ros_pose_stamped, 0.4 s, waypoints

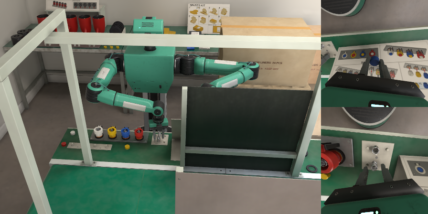R 487 95 44, 1 0 -100, -26 96 -1, 39. L 443 364 133, 21 -6 -98, 25 97 0, 28. Base. Camera 1988 273 1293, -82 -9 -56, -10 100 -2
right_pose: {position: {x: 0.4866, y: 0.0948, z: 0.0445}, orientation: {x: -0.133, y: 0.991, z: -0.002, w: 0.007}}
right_gripper: {position: 0.0393}
left_pose: {position: {x: 0.4429, y: 0.3638, z: 0.1331}, orientation: {x: 0.127, y: 0.986, z: -0.015, w: 0.106}}
left_gripper: {position: 0.0278}
base: {forward: 0.0000, left: 0.0000, turn_left: 0.000}

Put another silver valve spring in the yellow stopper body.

right_pose: {position: {x: 0.4855, y: 0.0946, z: 0.0425}, orientation: {x: -0.133, y: 0.991, z: 0.001, w: 0.005}}
right_gripper: {position: 0.0003}
left_pose: {position: {x: 0.4428, y: 0.3640, z: 0.1330}, orientation: {x: 0.127, y: 0.986, z: -0.015, w: 0.106}}
left_gripper: {position: 0.0003}
base: {forward: 0.0001, left: 0.0000, turn_left: 0.000}
